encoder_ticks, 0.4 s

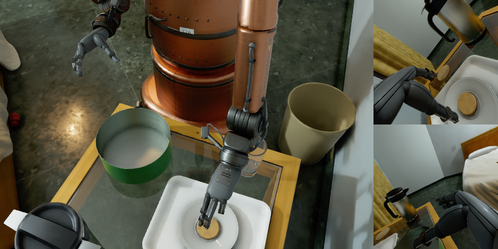R joints 26 78 7 125 -32 -87 39, 449 -60 704, 53 79 -31, 83 -55 2, 81, tips 13 -10 103, 18 89 104, 3 90 105, -11 90 102. L joints 18 77 -23 80 -22 -37 13, 582 365 578, 24 4 -97, -96 -13 -25, 81, tips 13 8 104, 20 -87 105, 5 -87 105, -8 -34 55. Torso joints 21. Camera 844 469 1247, -51 -33 -79, -53 85 -1
2345,2935,2130,3475,1687,1061,2489,81,13,-10,103,18,89,104,3,90,105,-11,90,102,2253,2924,1781,2957,1793,1627,2193,81,13,8,104,20,-87,105,5,-87,105,-8,-34,55,21

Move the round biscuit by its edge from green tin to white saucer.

2345,2934,2130,3476,1688,1061,2489,81,13,-10,103,18,89,104,3,90,105,-11,90,102,2257,2897,1780,3095,1851,1337,2118,81,13,10,103,20,-89,104,5,-89,105,-8,-34,56,21
